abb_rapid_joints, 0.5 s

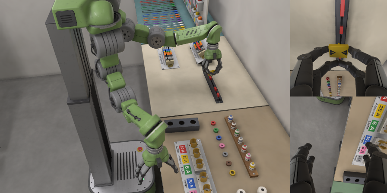R joints 69 -20 72 63 115 154 33, 221 -562 141, 0 0 -100, 98 22 0, 126, tips 18 -74 147, 18 74 147, -18 74 147, -18 -74 147. L joints -6 24 36 42 149 123 -35, 619 90 100, 1 -20 -98, 100 0 1, 39, tips 19 27 146, 18 -28 146, -18 -5 140, -18 5 140. Torso joints 764. Base. Camera 190 -1174 1057, 2 76 -65, 99 -8 -7
T_ROB_R: MoveAbsJ [69.3,-20.0,72.2,62.9,114.6,154.5,32.7], vmax, fine, tool0;
T_ROB_R: g_MoveTo 126.1;
T_ROB_R: Set_thumb [18.4,-73.9,146.7];
T_ROB_R: Set_index [18.4,73.7,146.7];
T_ROB_R: Set_middle [-18.4,73.7,146.7];
T_ROB_R: Set_ring [-18.4,-73.7,146.7];
T_ROB_L: MoveAbsJ [-6.0,23.6,35.9,42.2,148.6,123.5,-34.8], vmax, fine, tool0;
T_ROB_L: g_MoveTo 39.2;
T_ROB_L: Set_thumb [18.7,26.9,146.3];
T_ROB_L: Set_index [18.4,-28.2,146.4];
T_ROB_L: Set_middle [-18.4,-5.2,140.3];
T_ROB_L: Set_ring [-18.4,5.1,140.4];
Set_torso [763.6];
Set_base [0.0,0.0,0.0];

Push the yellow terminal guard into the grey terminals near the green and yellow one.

T_ROB_R: MoveAbsJ [69.2,-19.9,72.1,62.9,114.6,154.4,32.8], vmax, fine, tool0;
T_ROB_R: Set_index [18.4,73.6,146.7];
T_ROB_R: Set_middle [-18.4,73.6,146.7];
T_ROB_R: Set_ring [-18.4,-73.6,146.7];
T_ROB_L: MoveAbsJ [8.2,4.3,53.0,49.5,139.7,137.7,-56.9], vmax, fine, tool0;
T_ROB_L: g_MoveTo 24.2;
T_ROB_L: Set_thumb [18.7,-2.5,134.4];
T_ROB_L: Set_index [18.4,14.7,126.5];
T_ROB_L: Set_middle [-18.4,12.7,130.3];
T_ROB_L: Set_ring [-18.4,-12.8,130.3];
